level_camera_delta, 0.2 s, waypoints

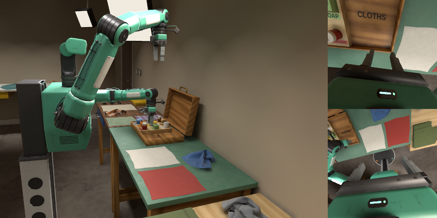R -26 43 1291, 0 100 0, 29 0 -96, 110. L -77 498 1634, -1 100 0, 29 0 -96, 48. Base. Camera 648, 1 24 97, 100 -3 0

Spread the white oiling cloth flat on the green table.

R499500500500500500500 L499500500500500500499 B500456500
